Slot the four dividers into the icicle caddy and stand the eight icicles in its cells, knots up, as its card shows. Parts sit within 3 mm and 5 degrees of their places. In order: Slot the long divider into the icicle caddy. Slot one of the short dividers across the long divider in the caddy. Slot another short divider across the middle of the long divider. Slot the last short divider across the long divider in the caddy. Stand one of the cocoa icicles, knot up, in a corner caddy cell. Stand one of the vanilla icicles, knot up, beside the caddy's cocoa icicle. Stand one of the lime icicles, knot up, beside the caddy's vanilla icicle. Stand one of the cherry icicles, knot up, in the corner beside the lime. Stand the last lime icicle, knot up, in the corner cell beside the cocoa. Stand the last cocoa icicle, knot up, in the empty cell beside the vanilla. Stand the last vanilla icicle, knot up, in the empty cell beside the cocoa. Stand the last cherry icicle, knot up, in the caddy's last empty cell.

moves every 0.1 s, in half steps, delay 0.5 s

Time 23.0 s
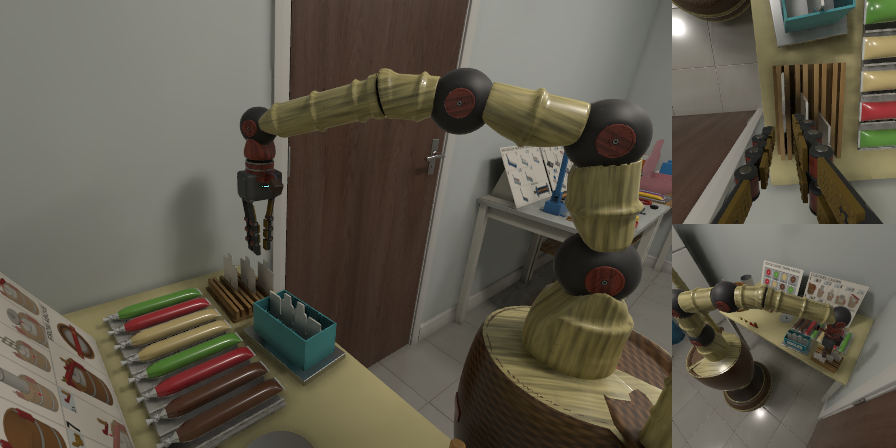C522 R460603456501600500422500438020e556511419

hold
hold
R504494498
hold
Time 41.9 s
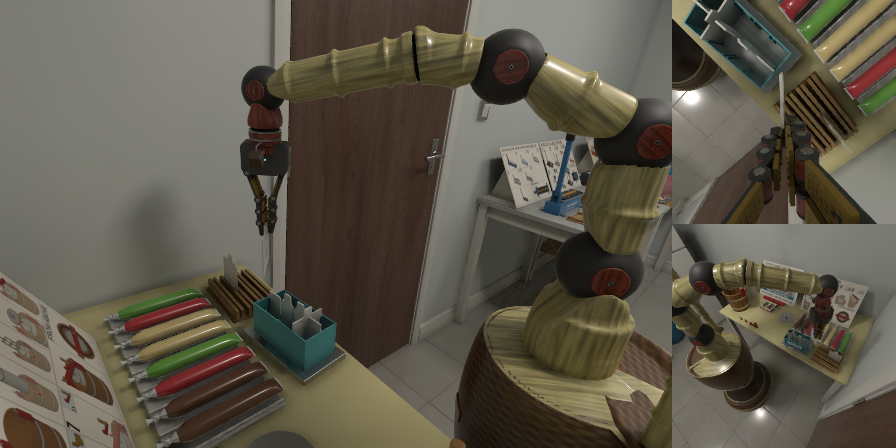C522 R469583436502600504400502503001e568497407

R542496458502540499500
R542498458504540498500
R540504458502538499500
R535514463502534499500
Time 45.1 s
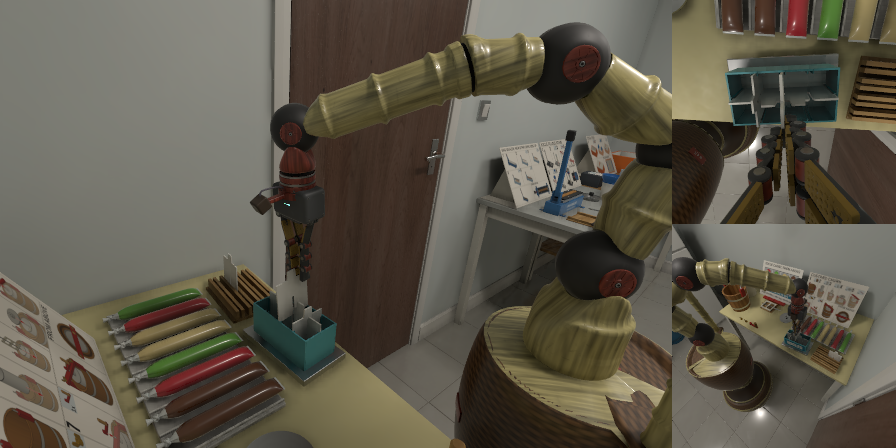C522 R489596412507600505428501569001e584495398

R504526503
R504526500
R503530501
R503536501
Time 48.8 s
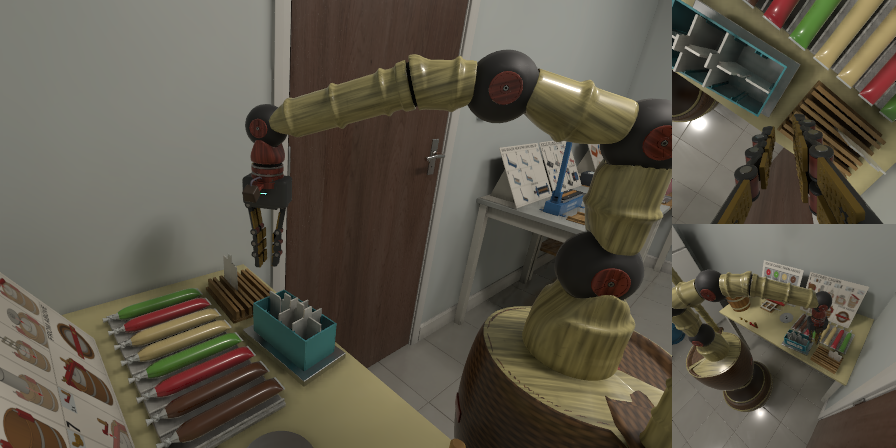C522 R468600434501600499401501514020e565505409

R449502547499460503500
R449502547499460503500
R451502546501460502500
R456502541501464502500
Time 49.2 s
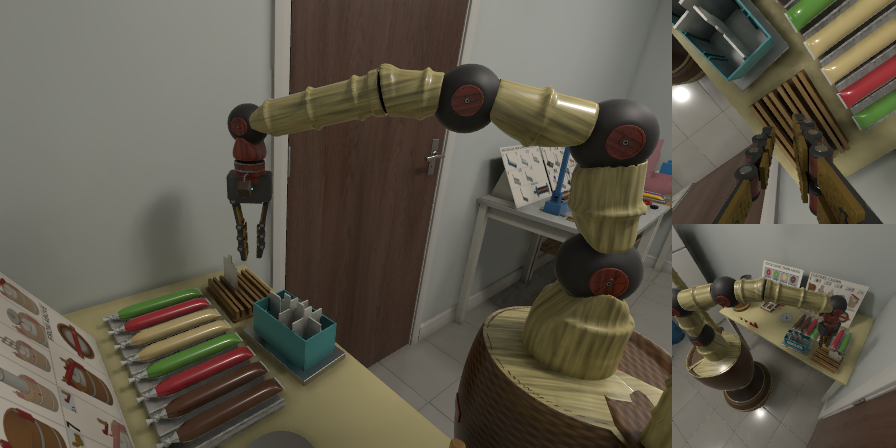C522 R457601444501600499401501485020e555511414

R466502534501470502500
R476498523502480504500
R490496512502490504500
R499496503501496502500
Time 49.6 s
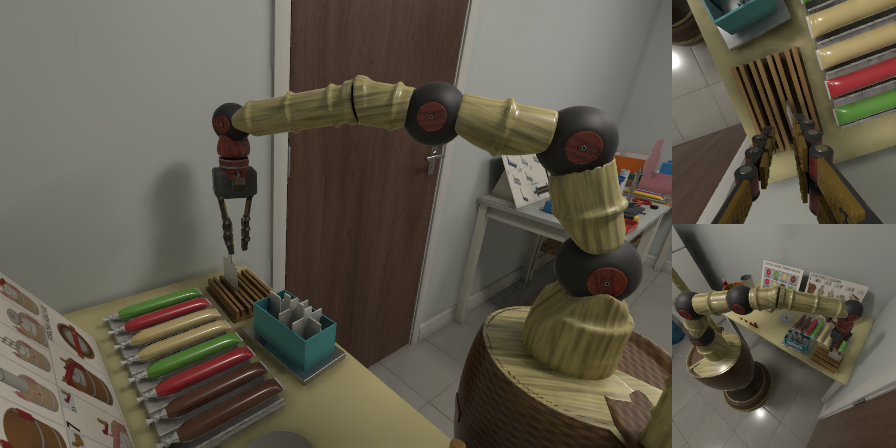C522 R446602453501600498409500458020e544518420

hold
hold
hold
hold
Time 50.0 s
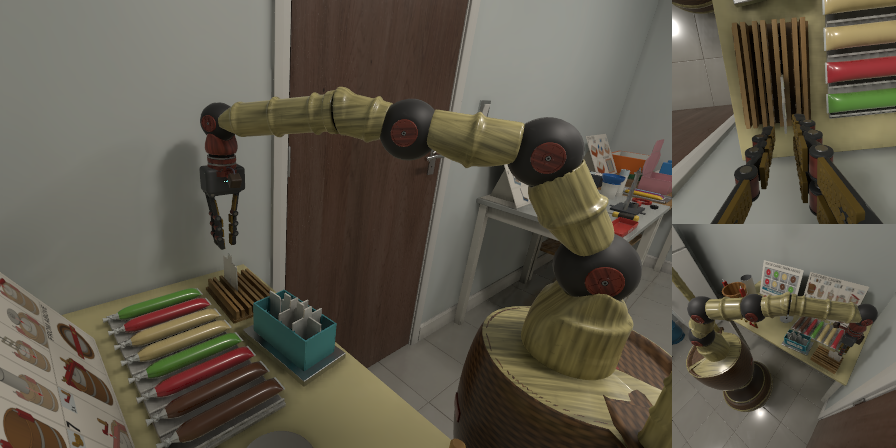C522 R438603460501600499420500439020e536525425

R502512499
R501530497
R503546496
R502546499
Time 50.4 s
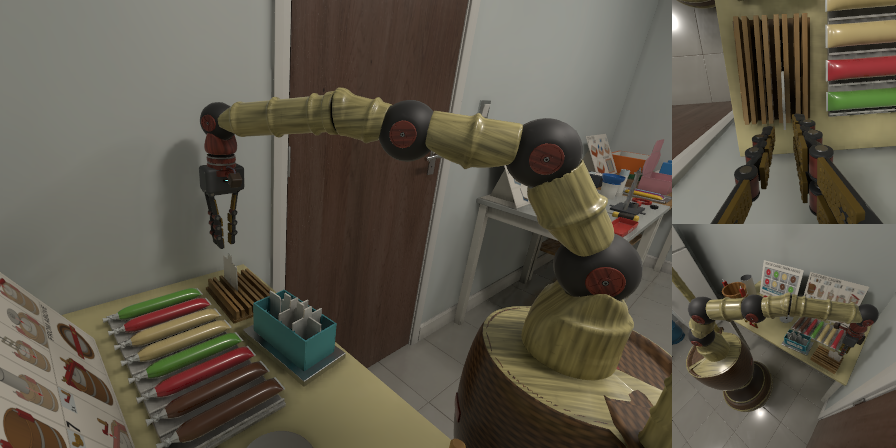C522 R437603461500600499422500438020e536526425

R504538500
R504530498
R504514498
hold
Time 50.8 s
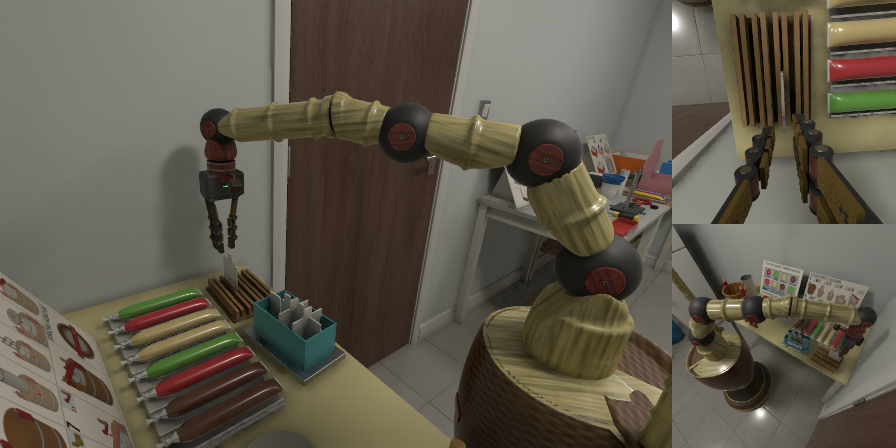C522 R437607461500600499421500438020e536527425

hold
R502496499501500502480
Re490526503
R502496499500500500500
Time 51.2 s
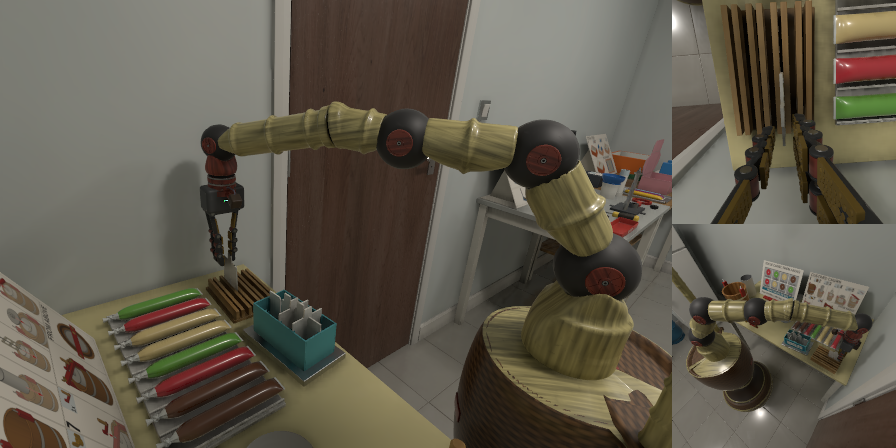C522 R437615461500600499421500438020e535529425

hold
hold
hold
hold
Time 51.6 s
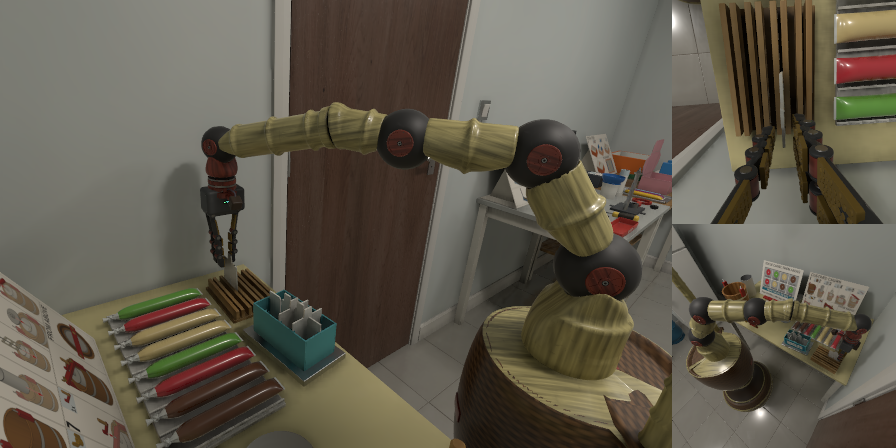C522 R437615461500600500421500438020e535529425

hold
hold
hold
hold
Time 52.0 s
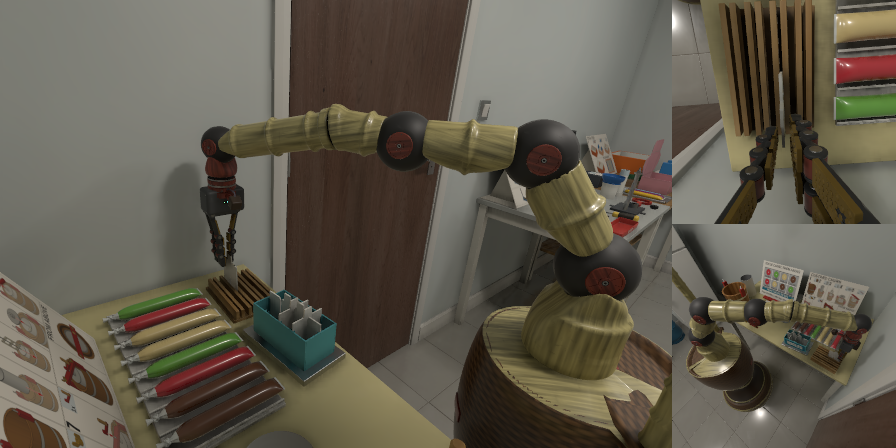C522 R437615461500600499421500438009e535531425

hold
hold
hold
R504470498
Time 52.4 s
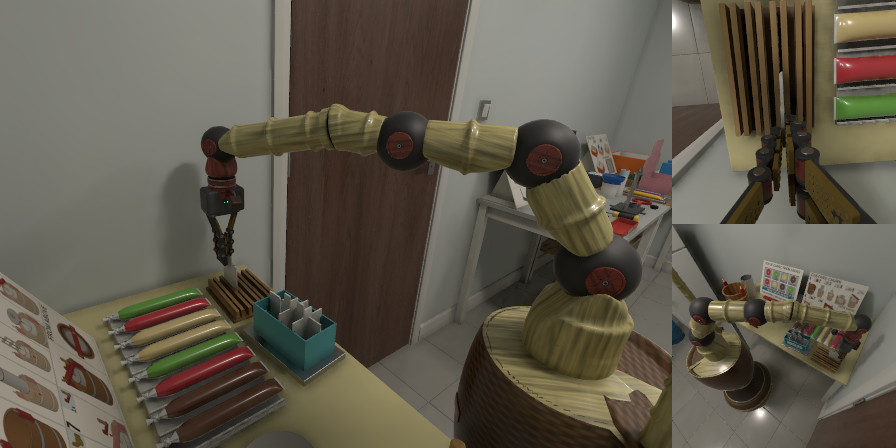C522 R437615461500600499421500438002e535530425

R504438498
R502404499
R504390500
R505384497500504500500
R512388492500508500500
R525420479502520499500
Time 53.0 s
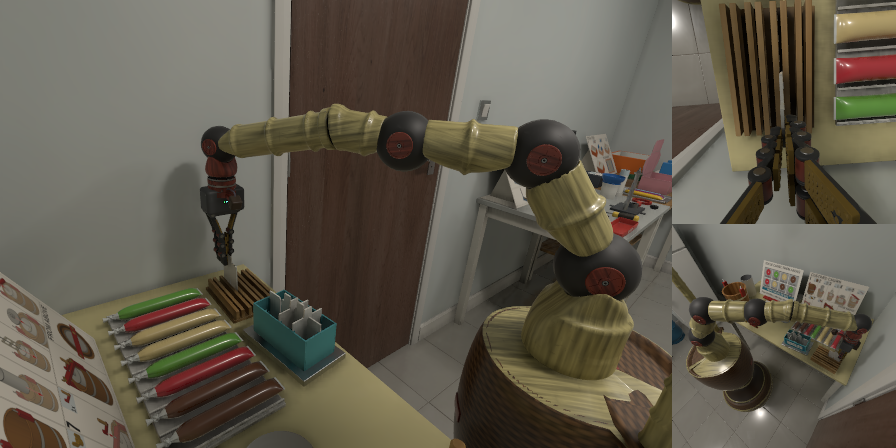C522 R437614461500600499421500438001e535530425

R539454466502532499500
R546484458504538498500
R547490459504540498500
R545496460502540499500
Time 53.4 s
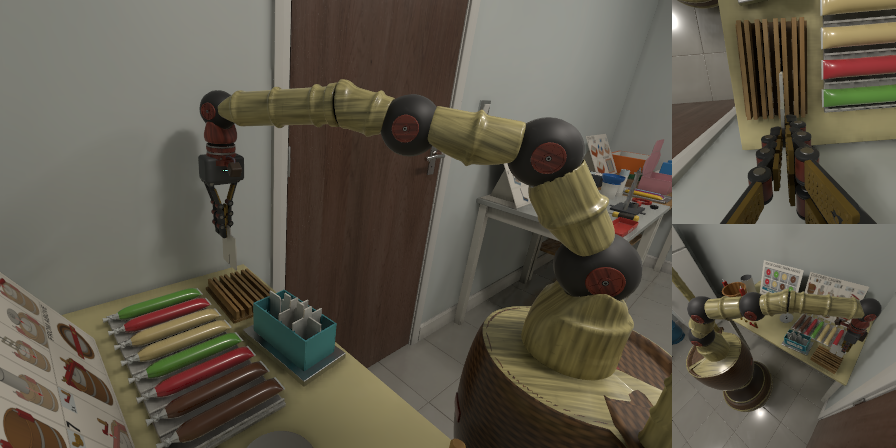C522 R437594461499600500421499439001e537522425

R545498460502540499500
R545496460502540499500
R547496459502540499500
R545494460502540499500
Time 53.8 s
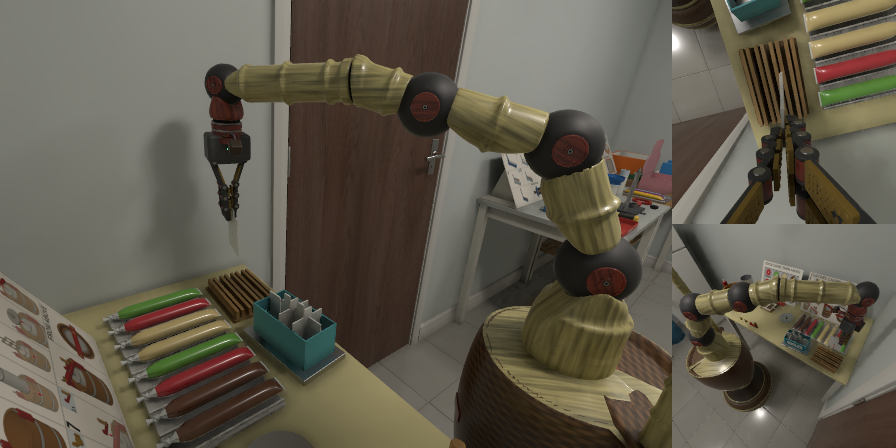C522 R443583455499600501411500455001e544512420

R545496460501538497500
R546496462502540499500
R546498462502540499500
R547496459504540498500
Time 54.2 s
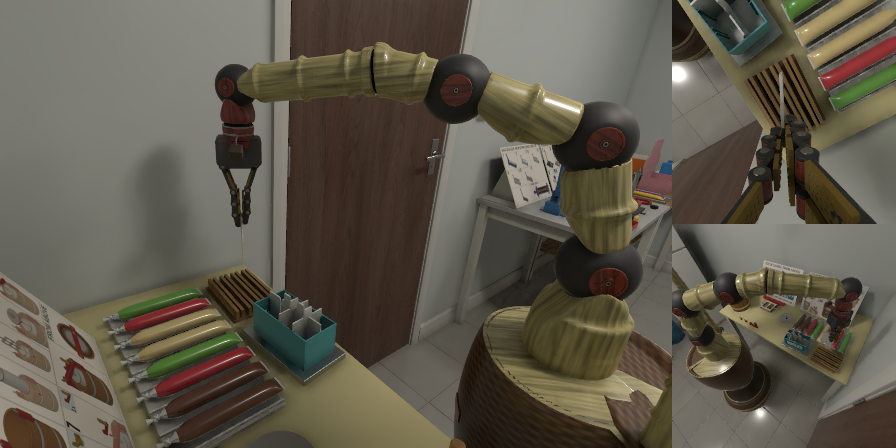C522 R452583447501600504402501482001e553505414

R545494460504538498500
R545496460502540499500
R545496460502540499500
R546496462502540499500
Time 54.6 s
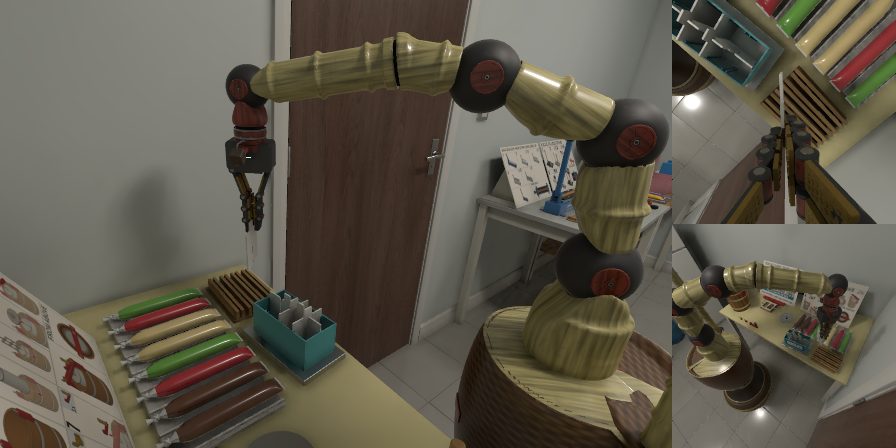C522 R461583439502600505400502510001e561500409

R544498463502538499500
R544506463502538499500
R540514467501534497500
R527528478501522497500
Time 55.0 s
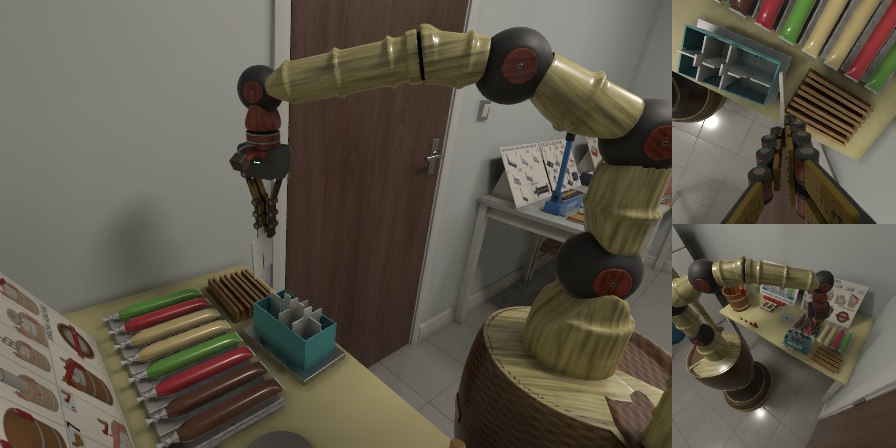C522 R470583430504600507407501537001e569496405

R514536491499512498500
R505526497
hold
Re506536499
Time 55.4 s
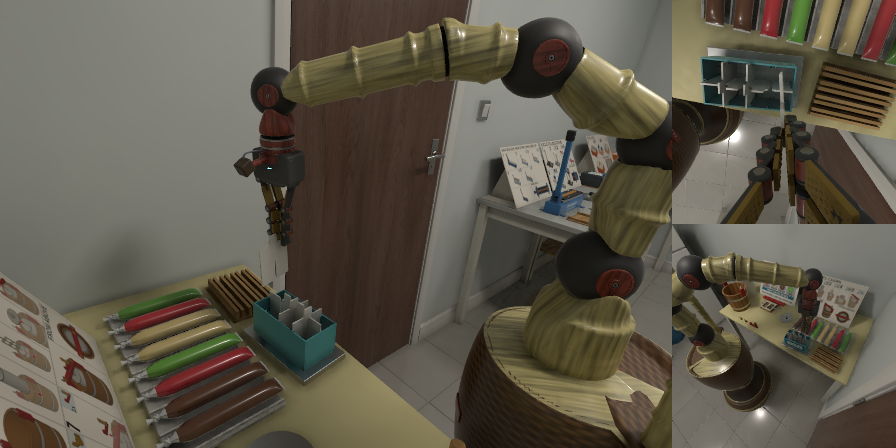C522 R479583423506600507421500561001e576493401

R504494503
Re503534501
hold
Re500524500
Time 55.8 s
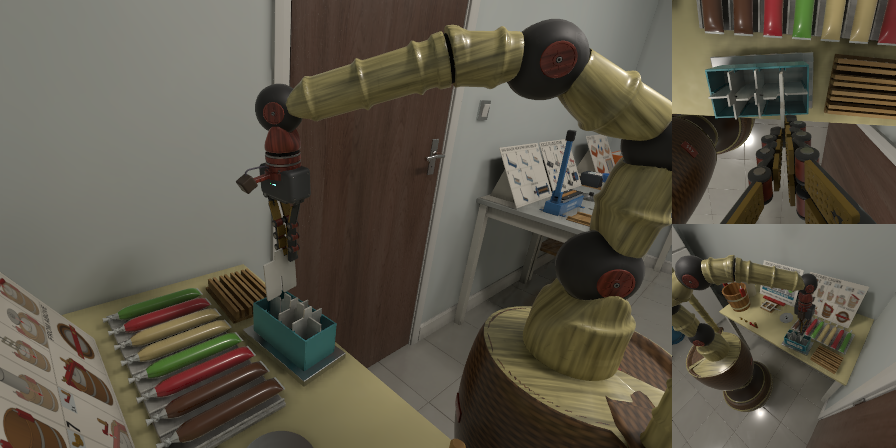C522 R482590419508599507428501569001e577494400

hold
hold
hold
hold
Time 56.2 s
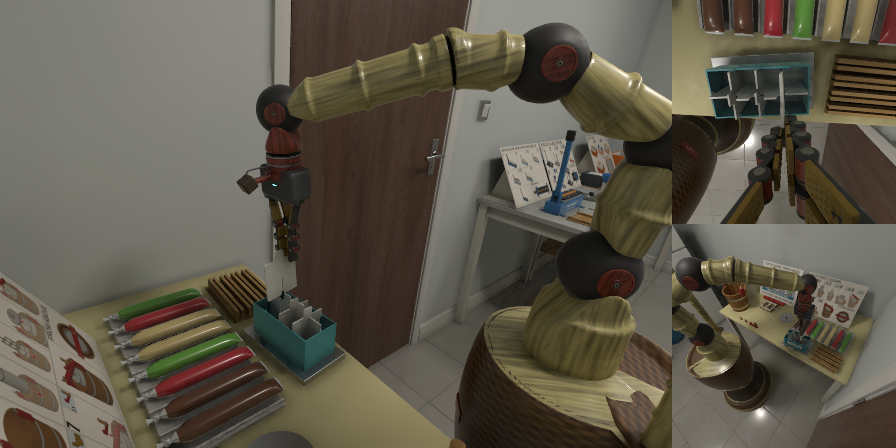C522 R482589419508599507428501569001e578496400

hold
R502498504
hold
hold
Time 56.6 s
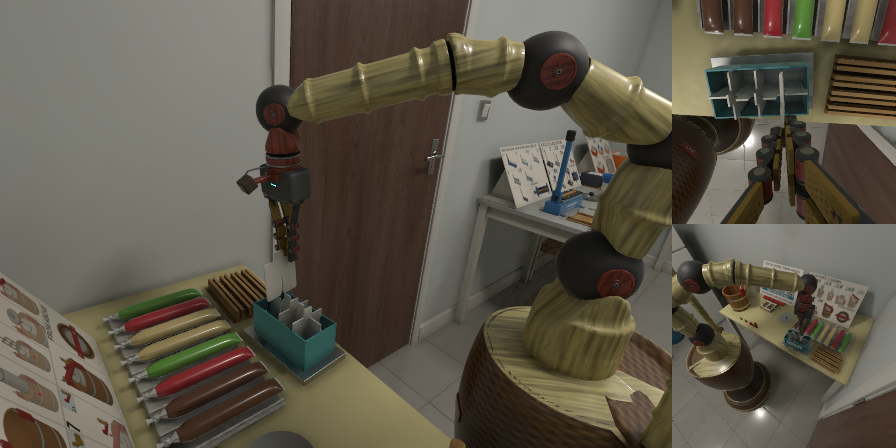C522 R482590419508599507428501569001e578498400

hold
R504498500501500502500
R504502500
R504508500
R503512501
R503516501
R501516502
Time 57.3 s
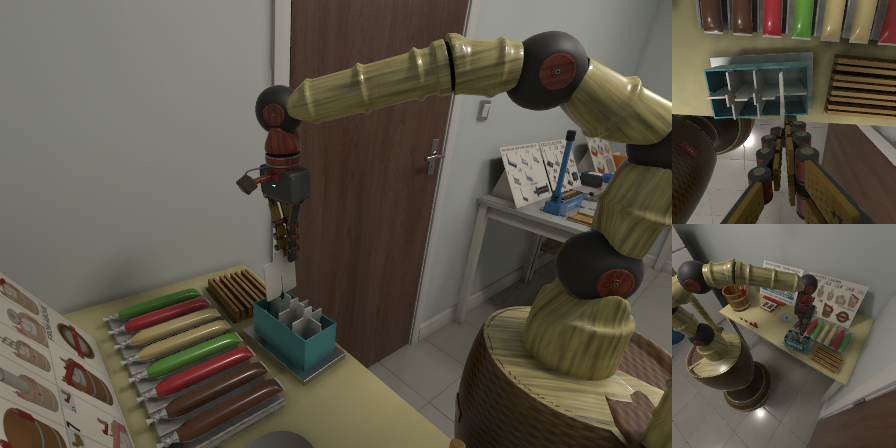C522 R482590420508599507428501569001e578498400

R503514501
R502510499
R501504497
R499502498
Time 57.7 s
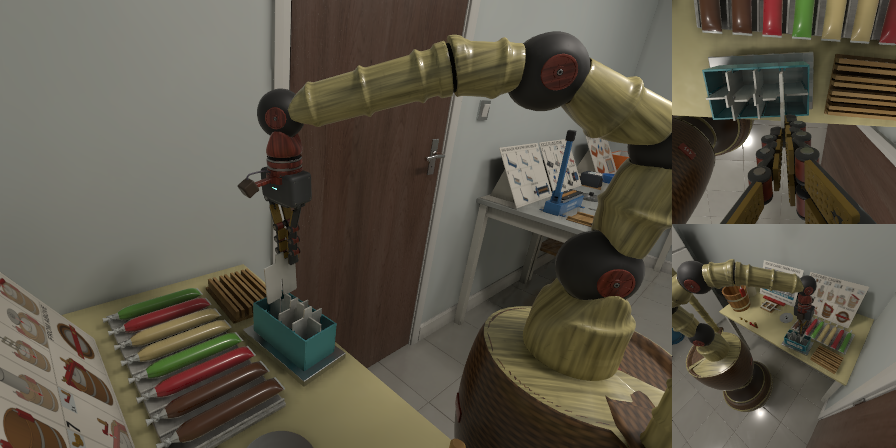C522 R482592419507599507428500569001e578498400

R501502502497500504500
R504504505494500505500
R507504505493500508500
R508506507493500508500
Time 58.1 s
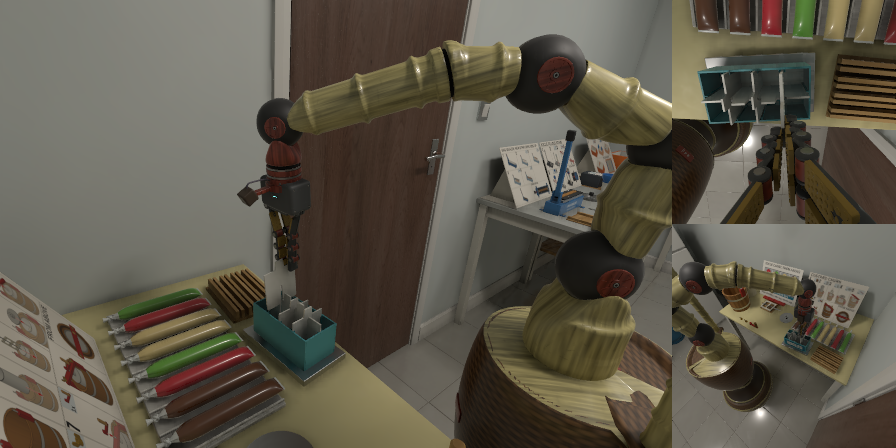C522 R482595419508599507428500569001e578499400

R508510507493500508500
R508514507492500506500
R507520505
R505522502
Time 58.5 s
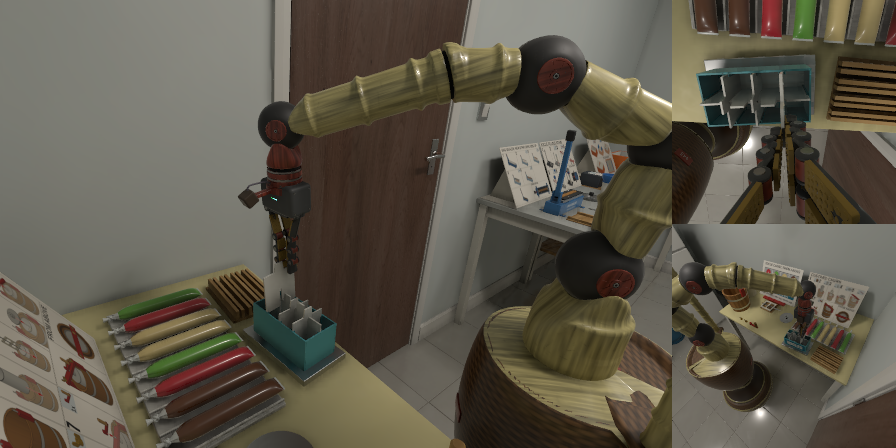C522 R482596419506600506428500569001e578499400

R503526501
R503526501
R503532501
R503536501
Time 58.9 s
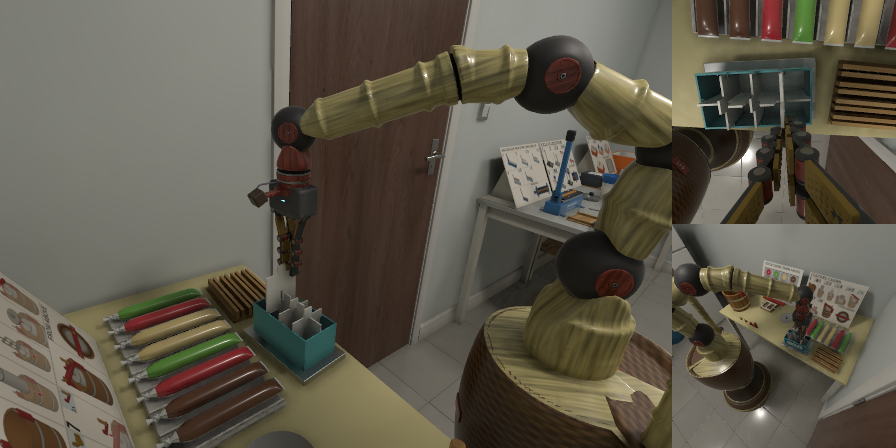C522 R483599421501600500428500569001e582499402

R503536501
R503530501
R503520501
R503512501
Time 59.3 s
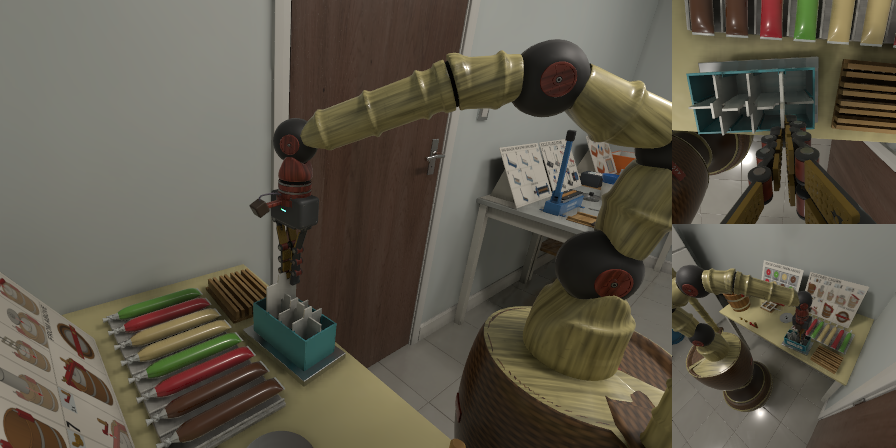C522 R484604421501600500428501569001e581500402

R503504501
hold
hold
R503498501500500500510
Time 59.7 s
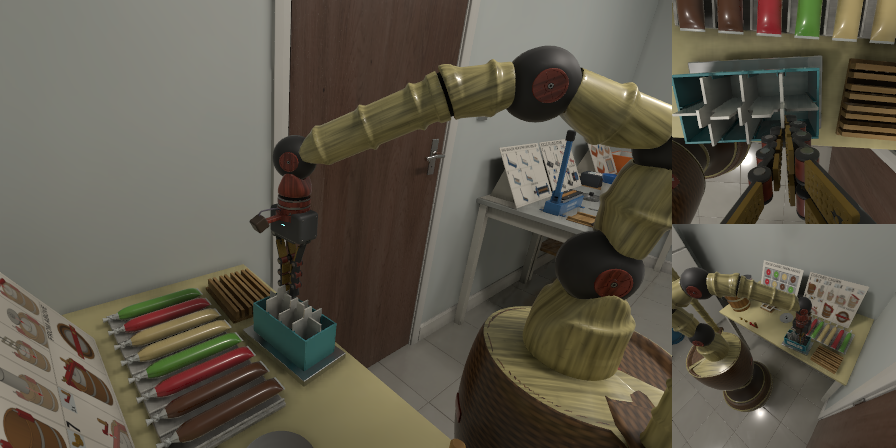C522 R484612421501600500428501569001e578503402

R503498501500500500508
hold
hold
hold
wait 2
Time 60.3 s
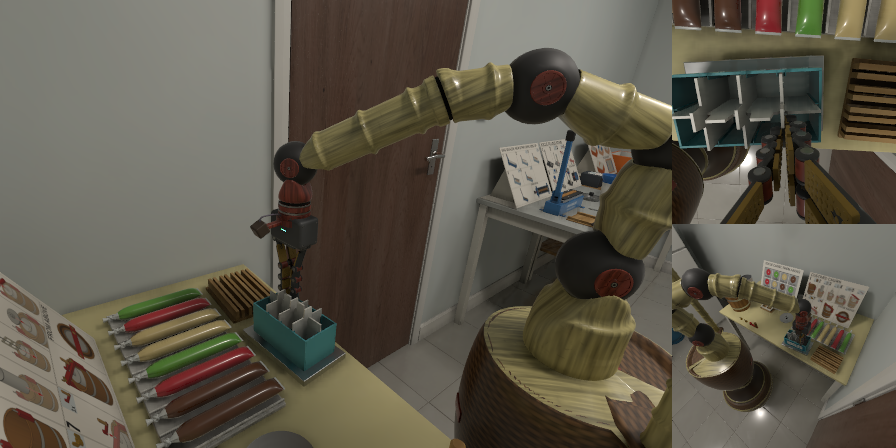C522 R484614421500600499428501569001e578503402

hold
R503472501
R502444499500500500523
R495416485502500504500
